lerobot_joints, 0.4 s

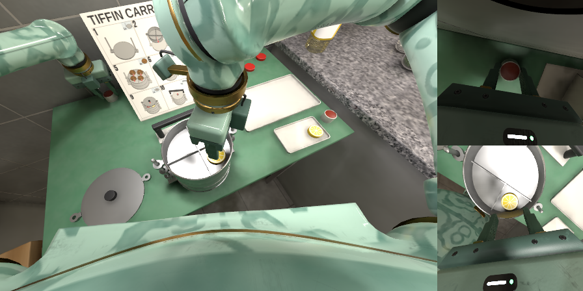R joints 113 15 -83 126 142 -112 80, 304 -15 175, 0 0 -100, 93 -36 0, 54. L joints 101 46 -105 69 112 -81 66, 630 387 29, 18 6 -98, 32 -95 0, 40. Torso joints 271. Base. Camera 158 -5 436, 46 -4 -89, -8 -100 0
{"right_j1.pos": 112.7, "right_j2.pos": 14.5, "right_j3.pos": -82.8, "right_j4.pos": 125.6, "right_j5.pos": 142.2, "right_j6.pos": -111.5, "right_j7.pos": 79.5, "right_grip.pos": 49, "left_j1.pos": 101.4, "left_j2.pos": 46.5, "left_j3.pos": -105.3, "left_j4.pos": 68.6, "left_j5.pos": 111.7, "left_j6.pos": -81.4, "left_j7.pos": 65.6, "left_grip.pos": 37, "t1.pos": 271.2, "forward.pos": 0.0, "left.pos": 0.0, "turn_left.pos": 0.0}

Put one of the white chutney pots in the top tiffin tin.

{"right_j1.pos": 113.6, "right_j2.pos": 22.2, "right_j3.pos": -82.5, "right_j4.pos": 128.7, "right_j5.pos": 144.5, "right_j6.pos": -112.4, "right_j7.pos": 77.0, "right_grip.pos": 54, "left_j1.pos": 105.8, "left_j2.pos": 50.5, "left_j3.pos": -104.9, "left_j4.pos": 76.7, "left_j5.pos": 113.3, "left_j6.pos": -86.2, "left_j7.pos": 68.3, "left_grip.pos": 31, "t1.pos": 271.2, "forward.pos": 0.0, "left.pos": 0.0, "turn_left.pos": 0.0}
